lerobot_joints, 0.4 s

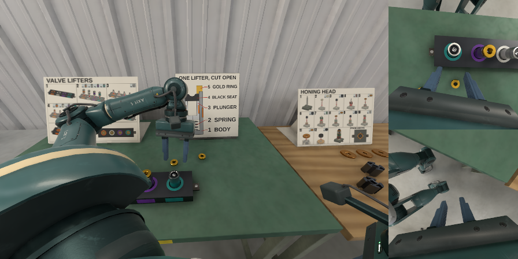R joints 96 37 -82 134 -78 95 17, 289 -100 66, 0 1 -100, 99 -17 0, 30. L joints 62 79 -45 126 -65 110 -95, 281 307 81, -26 -17 -95, -56 83 1, 52. Torso joints 287. Base. Head 42 33. Camera 96 60 385, 62 56 -55, 67 -74 0
{"right_j1.pos": 96.1, "right_j2.pos": 37.0, "right_j3.pos": -81.7, "right_j4.pos": 133.6, "right_j5.pos": -78.4, "right_j6.pos": 94.8, "right_j7.pos": 17.2, "right_grip.pos": 27, "left_j1.pos": 62.0, "left_j2.pos": 79.5, "left_j3.pos": -45.4, "left_j4.pos": 125.6, "left_j5.pos": -65.1, "left_j6.pos": 109.6, "left_j7.pos": -94.7, "left_grip.pos": 47, "t1.pos": 286.8, "forward.pos": 0.0, "left.pos": 0.0, "turn_left.pos": 0.0, "pan.pos": 41.9, "tilt.pos": 33.0}

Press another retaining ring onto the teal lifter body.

{"right_j1.pos": 96.2, "right_j2.pos": 37.0, "right_j3.pos": -81.5, "right_j4.pos": 133.5, "right_j5.pos": -78.1, "right_j6.pos": 94.9, "right_j7.pos": 17.1, "right_grip.pos": 27, "left_j1.pos": 73.3, "left_j2.pos": 64.7, "left_j3.pos": -60.4, "left_j4.pos": 108.6, "left_j5.pos": -75.9, "left_j6.pos": 109.2, "left_j7.pos": -98.7, "left_grip.pos": 47, "t1.pos": 285.2, "forward.pos": -0.1, "left.pos": -0.1, "turn_left.pos": 0.0, "pan.pos": 41.8, "tilt.pos": 33.0}
